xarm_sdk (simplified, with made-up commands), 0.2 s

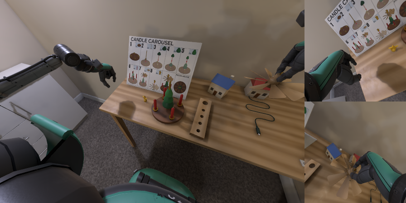R 549 -234 254, 4 -1 -100, 99 -10 4, 6, tips 15 33 124, 15 62 125, 7 45 63, -10 42 56, -22 42 51. L 443 421 132, 0 0 -100, -100 0 0, 20, tips 15 -22 124, 15 -71 125, 7 -44 74, -10 -40 66, -21 -39 60. Base. Head 23 42. Camera 138 32 473, 58 29 -76, 38 -92 -6
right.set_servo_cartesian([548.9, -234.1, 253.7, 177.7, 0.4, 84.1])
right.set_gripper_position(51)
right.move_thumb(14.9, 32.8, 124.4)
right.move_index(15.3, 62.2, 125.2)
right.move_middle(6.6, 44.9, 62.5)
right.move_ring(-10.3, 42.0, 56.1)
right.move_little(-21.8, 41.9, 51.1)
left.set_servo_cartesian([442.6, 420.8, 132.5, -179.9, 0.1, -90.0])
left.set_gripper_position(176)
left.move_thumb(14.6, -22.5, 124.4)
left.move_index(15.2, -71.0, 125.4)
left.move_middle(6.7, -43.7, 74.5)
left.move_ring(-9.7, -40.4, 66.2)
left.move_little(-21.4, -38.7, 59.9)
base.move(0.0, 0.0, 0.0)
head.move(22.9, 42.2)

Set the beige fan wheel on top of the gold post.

right.set_servo_cartesian([537.0, -181.6, 275.2, 177.7, 0.5, 83.1])
right.set_gripper_position(0)
right.move_thumb(16.1, 46.0, 120.3)
right.move_index(17.3, 49.4, 121.2)
right.move_middle(6.6, 44.4, 62.8)
right.move_ring(-10.0, 41.8, 56.3)
right.move_little(-21.1, 41.1, 51.7)
left.set_servo_cartesian([442.7, 421.0, 132.3, -179.9, 0.1, -90.0])
left.set_gripper_position(178)
left.move_thumb(14.7, -22.4, 124.4)
left.move_index(15.3, -70.4, 125.4)
left.move_ring(-9.8, -40.3, 65.5)
left.move_little(-21.2, -38.6, 59.9)
base.move(0.1, 0.1, 0.0)
